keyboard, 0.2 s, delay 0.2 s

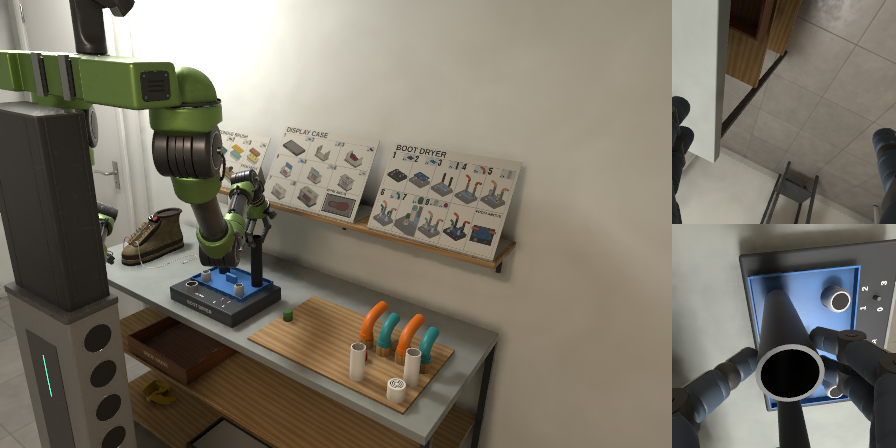R -257 666 1596, -6 100 -5, -57 -8 -82, 35, tips 0 -26 144, 12 26 146, -12 27 146. L -809 773 1515, -21 90 38, -35 29 -89, 126, tips 0 75 145, 12 -74 147, -12 -74 147. Base. Camera 1700, 1 35 94, 100 -4 0

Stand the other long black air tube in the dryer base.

R> d23 r17 s14 i1 e4 z14 thumb 0 -5 0 index 0 4 0 middle 0 2 0
